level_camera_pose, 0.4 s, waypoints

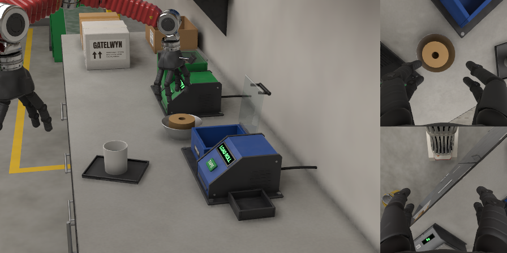R -347 490 1034, 0 100 0, 53 0 85, 126, tips 18 -74 147, 18 74 147, -18 74 147, -18 -74 147. L -40 649 1724, 6 100 -3, -52 1 -85, 87, tips 19 52 147, 18 -51 147, -18 -51 147, -18 51 147. Camera 808, 1 41 91, 100 -2 0
R413623509500600500553500585126t500500500i500500500m500500500r500500500 L490662681506600497448501415087t500500500i500500500m500500500r500500500

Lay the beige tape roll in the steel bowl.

L483654677506600496448500415087r500500499
